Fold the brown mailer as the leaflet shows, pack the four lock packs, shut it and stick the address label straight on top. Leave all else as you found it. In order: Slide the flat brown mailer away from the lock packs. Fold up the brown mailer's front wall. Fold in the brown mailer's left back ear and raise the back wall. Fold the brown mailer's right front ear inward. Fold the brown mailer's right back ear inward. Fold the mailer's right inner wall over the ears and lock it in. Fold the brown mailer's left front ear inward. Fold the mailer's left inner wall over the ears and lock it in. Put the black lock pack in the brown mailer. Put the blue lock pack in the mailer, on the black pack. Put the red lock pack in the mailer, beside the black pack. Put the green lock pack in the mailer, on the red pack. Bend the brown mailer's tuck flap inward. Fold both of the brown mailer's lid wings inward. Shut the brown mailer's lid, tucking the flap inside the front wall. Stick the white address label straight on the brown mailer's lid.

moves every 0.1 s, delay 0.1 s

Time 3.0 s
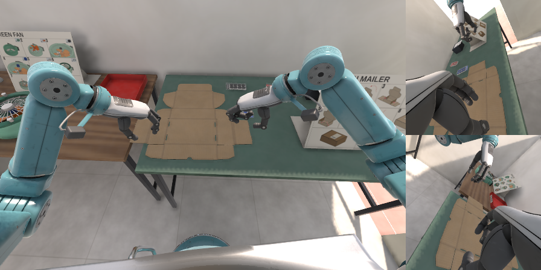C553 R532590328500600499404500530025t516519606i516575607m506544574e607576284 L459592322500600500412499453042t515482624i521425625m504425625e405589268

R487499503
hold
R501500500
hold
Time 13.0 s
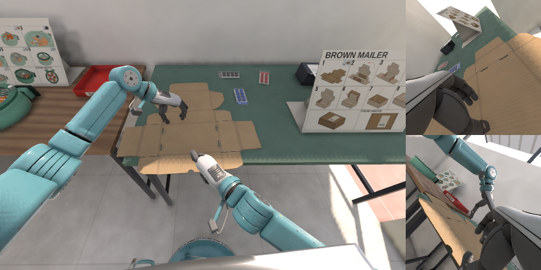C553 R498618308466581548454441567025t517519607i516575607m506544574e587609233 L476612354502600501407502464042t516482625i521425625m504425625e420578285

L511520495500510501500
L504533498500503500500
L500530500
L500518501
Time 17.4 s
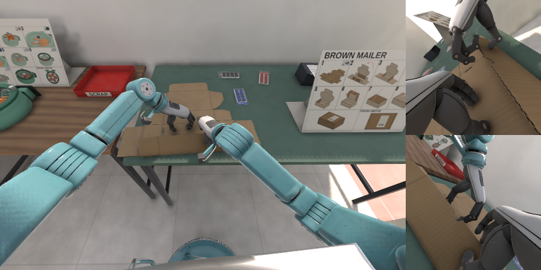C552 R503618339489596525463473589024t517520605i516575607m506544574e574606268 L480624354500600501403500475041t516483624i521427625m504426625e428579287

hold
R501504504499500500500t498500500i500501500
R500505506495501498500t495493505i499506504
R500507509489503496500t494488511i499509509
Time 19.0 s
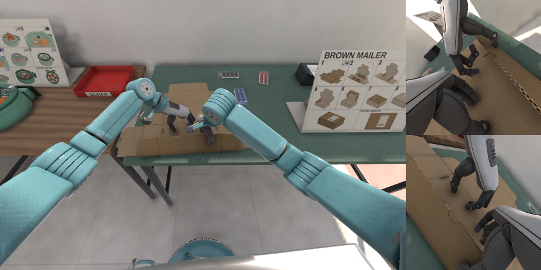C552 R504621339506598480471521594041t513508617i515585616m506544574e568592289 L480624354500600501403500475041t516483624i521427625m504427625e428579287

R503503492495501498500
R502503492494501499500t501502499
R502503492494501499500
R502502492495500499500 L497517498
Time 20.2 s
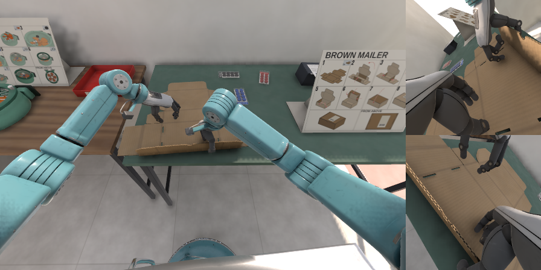C553 R506621331509595469473532591040t515509615i515585616m506544574e569591289 L467614358503600509408506461041t515481625i521425626m504425626e416579282

hold
R500500500 L500500500
Rt500501500
L508499497499501500500
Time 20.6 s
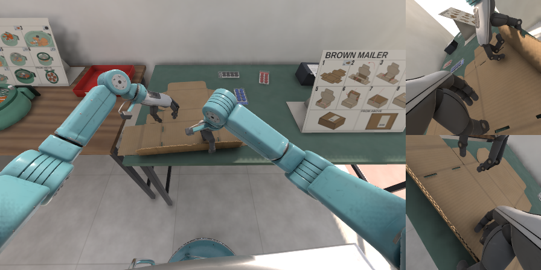C553 R506621331509595469473532591040t515509616i515585616m506544574e569591289 L466613358503600509408507461041t515482624i521425626m504425625e416579282

R500501499 L517499494498503501500
L504500499500500500500
R501501499 L476502509503496499500
L456504516505493498500
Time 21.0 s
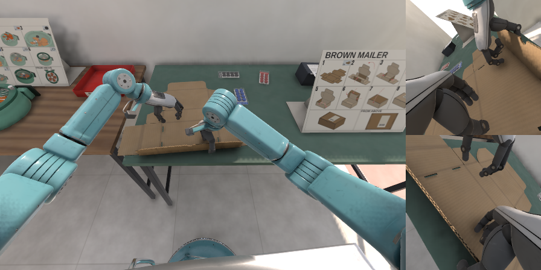C553 R506621330509595469473532591039t515509616i515585616m506544574e568591289 L469613357503600508407506463041t515482624i521425626m504425625e417579283

L452504518505492498500
L453504518505491498500
L453504518505491498500
L466503513504494499500
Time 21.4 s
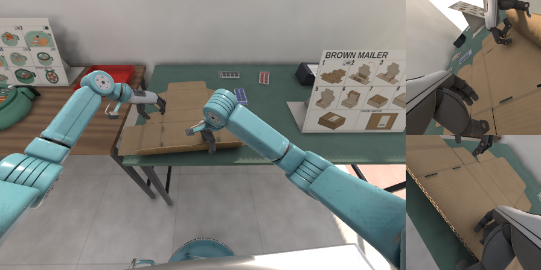C553 R506621330509595469473532591039t515509616i515585616m506544574e569591289 L450614364504599516412511453041t515482624i521425626m504425625e411579280

L484502506
Rt500499499
hold
hold
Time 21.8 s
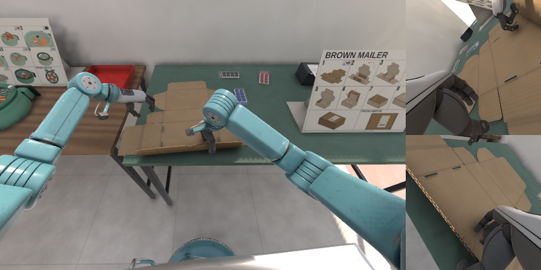C553 R506622330509595469473532591040t515509615i515585616m506544574e569591289 L441615368505598519415514449041t515482624i521425626m504425625e409578279

hold
hold
R500500499t501501501
hold
R500501499t500501500
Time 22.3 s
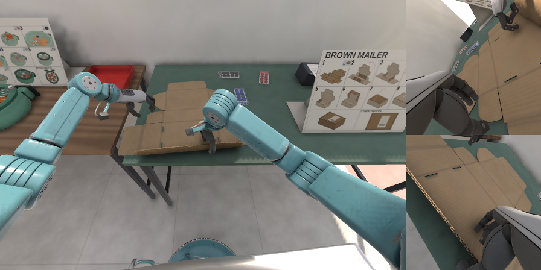C553 R506621330509595469473532591040t516509616i515585616m506544574e569591289 L442615368504598519415514449041t515482624i521425626m504425625e409578279

hold
hold
R500500500 L518499495498503501500
L535497491496506501500
L543496489495507502500
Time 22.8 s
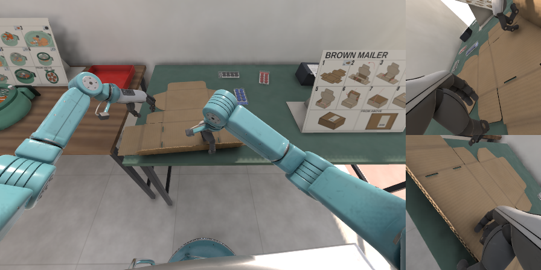C553 R506622330509595469473532591039t515509615i515585616m506544574e569591288 L447615366504598517413512451041t515482624i521425626m504425625e411578280

Rt500500501 L543497488494507502500
L542497488494507502500
L543497489495507502500
L543499489495508502500
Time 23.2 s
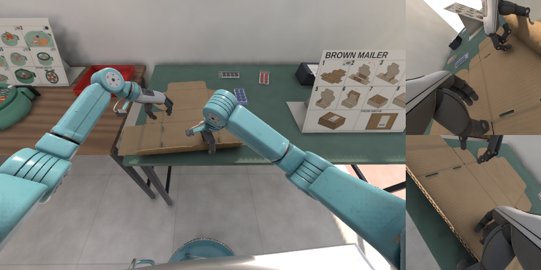C553 R506622330509595469473532591040t515509616i515585616m506544574e569591289 L464614361503600509409506460041t515482624i521425626m504425625e419578284

L541503489495508502500
L530517492495507501500
L518529495495507501500
L507530498
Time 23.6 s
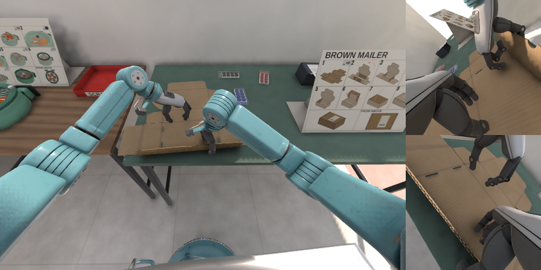C553 R506622330509595469473532591040t515509616i515585616m506544574e569591289 L479618357501600502405501469041t515482624i521425626m504425625e428577288

R500500501 L502522500
R499496507504499501500t500500499 L500518500
R498493515509498502500 L500518499
R498495520510498503500 L499520499i500498500
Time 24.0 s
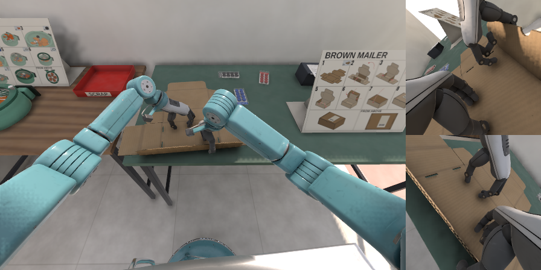C552 R506621331509595471473530591040t515509616i515585616m506544574e569591289 L480624358501600500404501472042t515483624i521426626m504425625e430578288

R497498522508498503500 Lt500497500
R497500522506498502500 Li500496500
R498502522505498502500t499501500 L497519499499500500500t500495500
R498506521504498501500 Lt500495501i500495501
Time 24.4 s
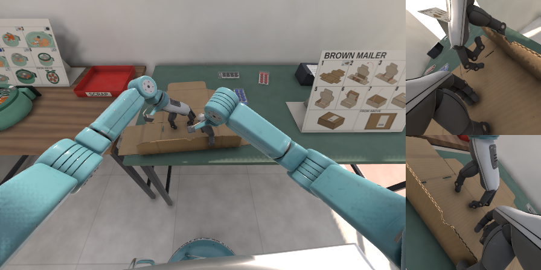C552 R505619340506598483469518593041t516508615i515585616m506544574e570590291 L481624358500600501404500472043t515484624i521427625m504425625e431578289

R498509519t499502500 Lt500494501
R499511511496500499500 Li500494501
R501512502490501497500 Lt500494501m500500501
R501514496488501496500t499503500 Lt500494500i499494501
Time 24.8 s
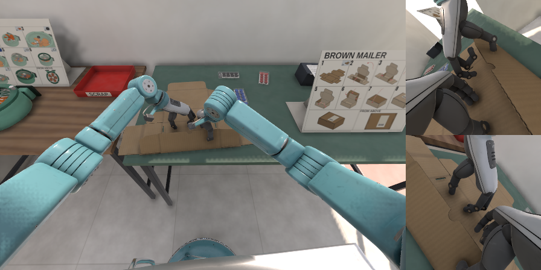C552 R504622346506599484468517593041t516508616i515585616m506544574e568589292 L480624358499600500404500472043t515483625i521427625m504425625e431577289

R501514495488501496500 Lt500494500
R501510497492501498500t499502500
Lt500493500
Ri500499502 Lt500493499
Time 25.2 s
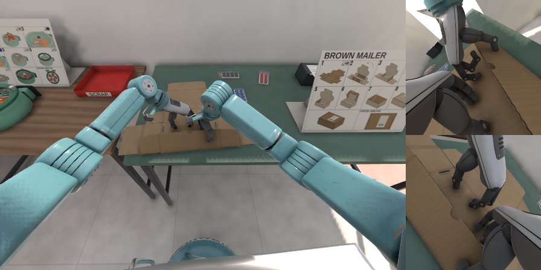C552 R504624344509595471470530591040t515509616i515585615m506544574e564587294 L480624358500600500404500472043t515483625i521425625m504425625e431577289

L498520499
Lm499500500
Lt500492499
Ri501498502
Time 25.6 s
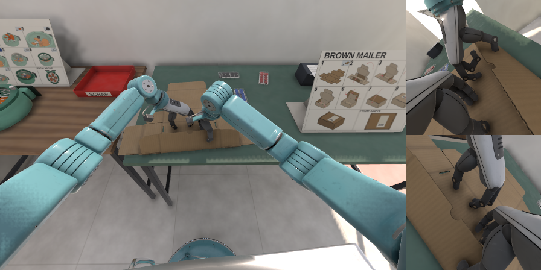C552 R504623344509596472470529591041t514509616i515585616m506544574e565587294 L480624358500600501404500472043t515483624i521425625m504425625e431577289

L498509499500498500500m500499500
Rt501503500 L497489499502495499500
Ri501498502 L490474502504492498500t500493499i501496500
L477466508506491497500t500502500i501501500
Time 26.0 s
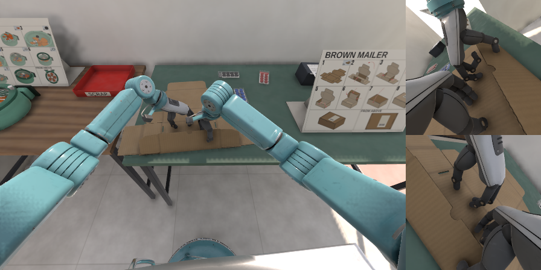C553 R504623344508596472470529591040t515508616i515583616m506544574e565587293 L479619357501600503406502466038t515475624i521421626m504424625e426579286

Rt500504499i500500503 L463478512505491498500t500505501i500503500m500501500e472495494
L455493516505492498500t500506501i500504500
Ri500500502 L452502517505492498500
Rt500504499 L452505517505492498500
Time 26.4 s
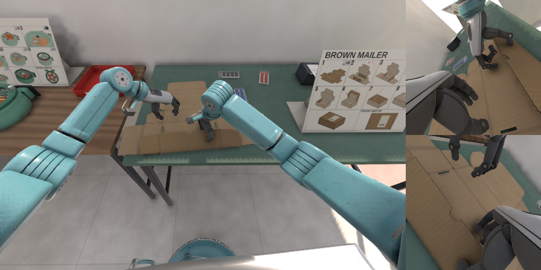C552 R504623344508596472470529591040t515508616i515583617m506544574e565587293 L464613362503599511410507457041t515480624i521424626m504425625e418578284

L452504518505492498500
Rt500504499i500501502 L452504518505492498500
L462504513504493499500
L481503507
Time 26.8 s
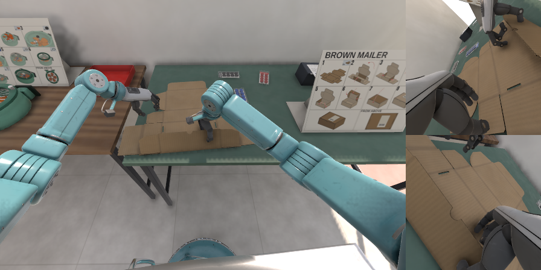C552 R504623344508596472470529591039t515509616i515584617m506544574e565587293 L443615370504598519417514447041t515481625i521425626m504425625e410577281

Ri501501501
hold
hold
Ri500501501
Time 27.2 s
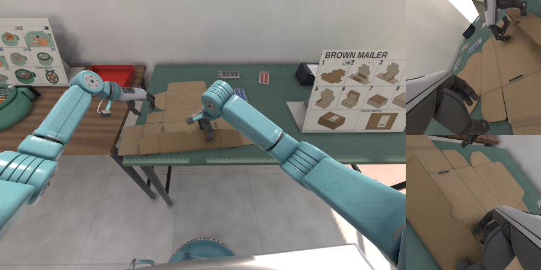C552 R504623344508596472470529591039t515509616i515584617m506544574e565587293 L441615370504598519417514446041t515481625i521425626m504425625e410577281

hold
Ri500502502 L500502501
L500502502
hold
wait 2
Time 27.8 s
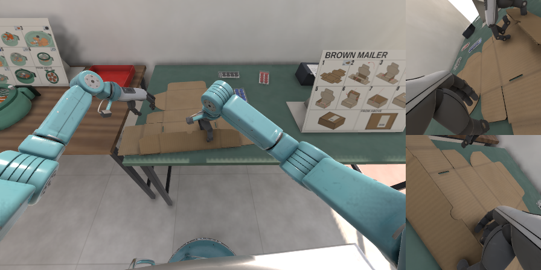C552 R504623344508596472470529591039t515509615i515584616m506544574e565587293 L442615371504598519417514446041t515481625i521425626m504425625e410577281

Lt500501500i500499500
Lt500508501i499491501m501510495
Lt500518501i497480501m501523480
Lt500525499i495477499m502529461
Lt500522498i495480497m502519457
Rt499503500i500503502 Lt500514497m501507473
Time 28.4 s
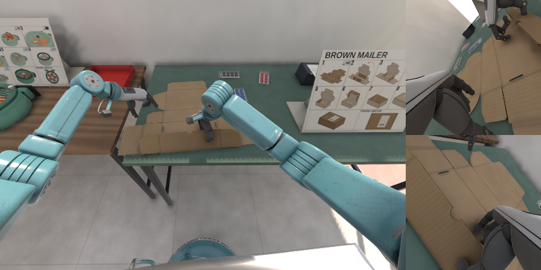C552 R504623344508596472470529591039t515509615i515584616m506544574e565587293 L442615371504598519417514446063t515506625i516400625m506456586e410577281

hold
Lm500500497
Rt500503500 Lm500500498
Lt500501500
hold
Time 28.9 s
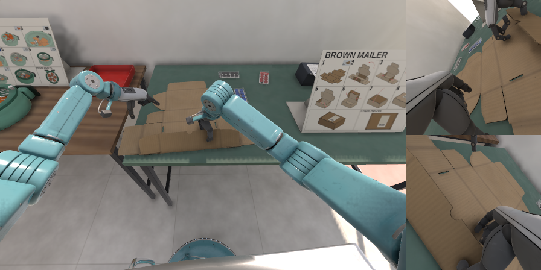C552 R504623344508596472470529591040t515509616i515584617m506544574e565587293 L442615371504598519417514446072t515512623i515395624m506456575e410577281

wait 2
L500512501t500492502i500507502
L500523501t500486502i500513502
Ri501504502 L501529500t500485500i500515498
L500526501t500488496i500511495
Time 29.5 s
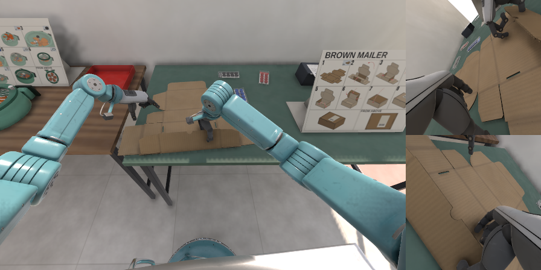C552 R504623344508596472470529591040t515509616i515584617m506544574e565587293 L442621371504598519417514446056t515502625i515405626m506456575e412579281

L500517501t500490490i500510488
Lt501486484i501511485
Ri500503501 Lt502488486i501510488
Lt501494492i500503494
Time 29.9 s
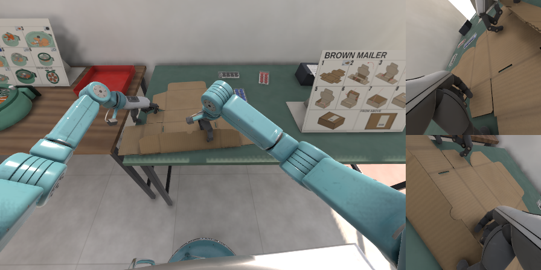C552 R504623344508596472470529591040t515509616i515585617m506544574e565587293 L442626371503598519417513446036t515489615i516420614m506456575e413579281

Lt500496497i500502498
Lt500499500i500502500
Rt499503499 Lt500497500i501506499m500500498
Lt500498500i500501500m500500499
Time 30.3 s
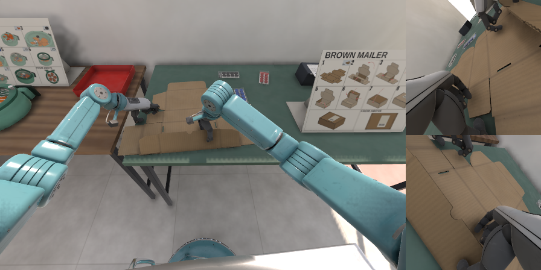C552 R504623344508596472470529591039t515509616i515584616m506544574e565587293 L442627371504598519417514446027t516483607i516425607m506456575e414580281

Lm500500501
Lm500500501
hold
Rt500502500
hold
L500502501
Ri500504502 L501507501
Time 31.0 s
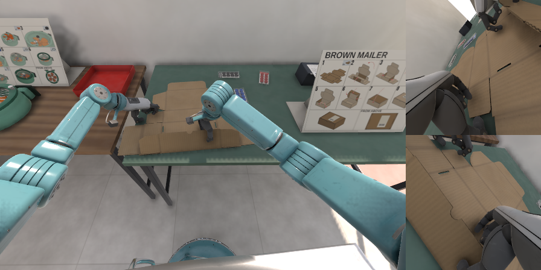C552 R504623344508596472470529591040t515509616i515584616m506544574e565587293 L442627371504598519417514446024t516480607i516426607m506456574e414580281

L503512501
L506510502
L508506502t501500500
L511506502
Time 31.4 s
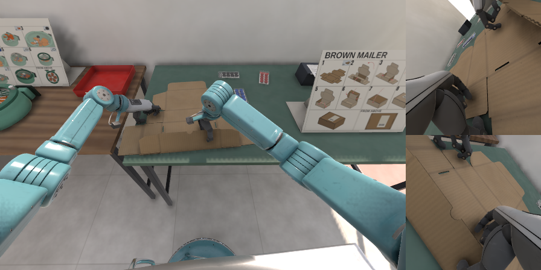C552 R504623344508596472470529591040t515509616i515585617m506544574e565587293 L444629371504598519417514446024t515480606i516426607m506456574e415580282

L511505501
hold
L508506501t503499500
Lt504498500
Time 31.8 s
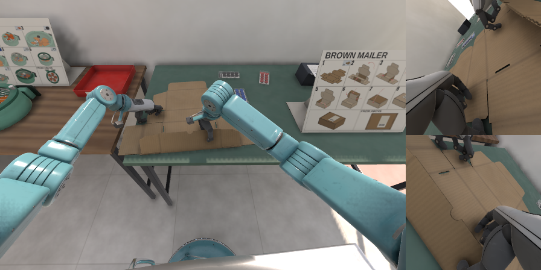C552 R505623344509596472470529591040t515509616i515584616m506544574e565587294 L445629372503598519417513446026t514482606i516426607m506456574e416580282

Ri501504502 Lt505498500
hold
Lt506497500
hold
Rt500503499 L506504500t507496499
L506501500
L505498500
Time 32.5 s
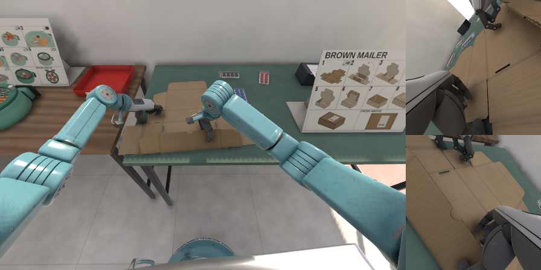C552 R505623344509596472470529591039t515509616i515584617m506544574e565587293 L445628372503598519417513446026t514482607i516426607m506456574e416580282

Ri501505502 L505495500t507495499
L506493500t507495498
L506493501t506494498
L508491501502501499500
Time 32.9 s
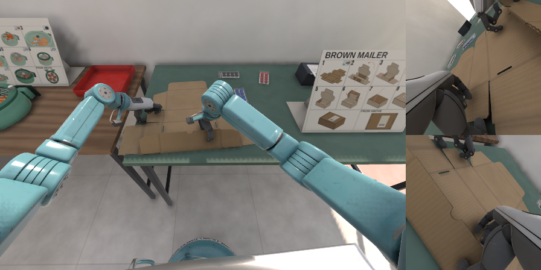C552 R505623344509596472470529591039t515509615i515584617m506544574e565587293 L445626371503598519417513446026t517482607i516426607m506456574e415580282

Ri501506502 L510487500504503498500
Rt500502500 L510485500505504498500t501497499
L507484500506504496500t496502500
L506488500505503496500t495503501
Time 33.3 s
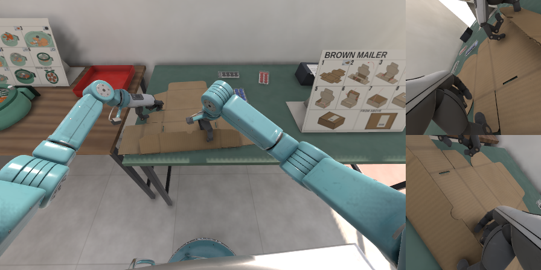C552 R505623344508596472470529591039t515509615i515584617m506544574e565587293 L449620371508596526415520452021t520478606i516426607m506456574e413581280

Rt499502500 L503495501
hold
hold
hold
L483502499
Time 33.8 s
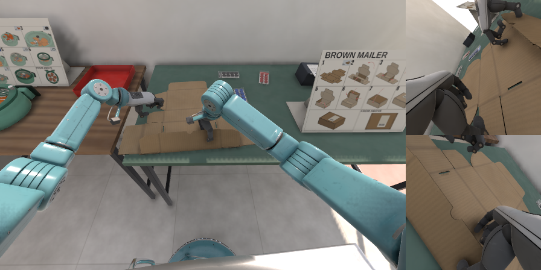C552 R505623344509596472470529591039t515509616i515584617m506544574e565587293 L449618371510596528414522453024t517480606i516426607m506456574e413581280

L469505498499499500500
Ri500507501 L476518500495496503500
L494530502491494505500
L504529503493495504500
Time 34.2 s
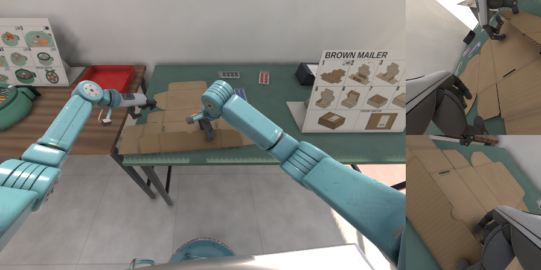C552 R505623344509596472471529591039t515509616i515584617m506544574e565587293 L441621371508596525415520451024t517480606i516426607m506456574e411580279

L504520503
L505511502
L508506501499500500500
L510505501t500501501
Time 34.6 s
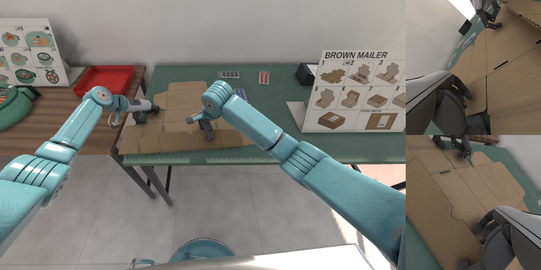C552 R505623344509596472470530591040t515509616i515585616m506544574e565587294 L442629371503598520417514446024t516480606i516426607m506456574e415580281

L510505501
Ri500506502 L507505501t501501501
Lt502500501
Ri501506502
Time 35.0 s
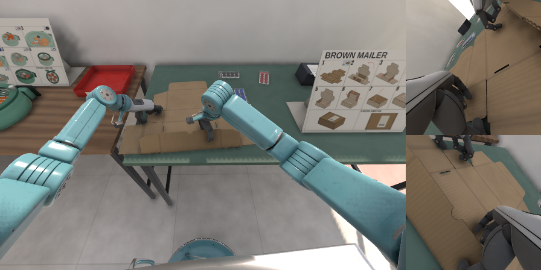C552 R505623344509596472470530591040t515509616i515585616m506544574e565587294 L445629372503598519417513446026t514482607i516426607m506456574e416580282

Lt503499500
L505506501t504499500
Lt504498500
Rt500502500 Lt504498500
L505504500
Ri501506502 L505501500t505497500
L505498501
R501511497 L505496501
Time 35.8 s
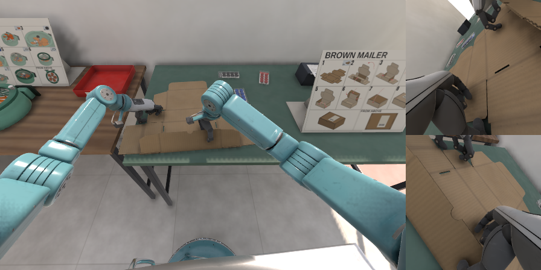C552 R505623344509596472470530591040t515509616i515584616m506544574e565587293 L445628371503598519417513446026t515482607i516426607m506456574e416580282

L506493501t506496499
Ri501507502 L506492500
L508490500502501499500t506495498
Ri501508502 L510488499504503498500
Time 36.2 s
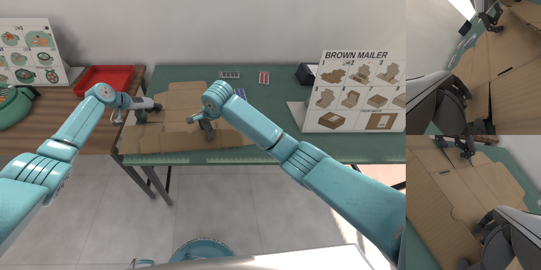C552 R505623344509596472470530591040t515509616i515584616m506544574e565587293 L445626371503598519417513446026t515483608i516426607m506456574e415580282

L512486499505504497500t506494497e494501496
L514486500505504496500
L513489500504504496500t506494497
L511497500502502497500t506495498
